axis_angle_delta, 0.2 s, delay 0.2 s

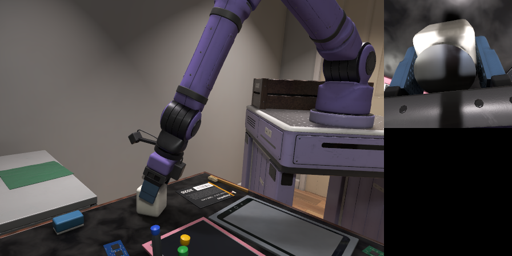R 523 -657 58, -8 -33 -94, -97 23 0, 60. Camera 1089 -554 326, -98 -3 -19, -3 100 4

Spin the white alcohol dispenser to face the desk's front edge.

position: 1.7 0.1 -0.3; rotation: 0.01 0.00 -1.00 26.8; gripper: 5.0
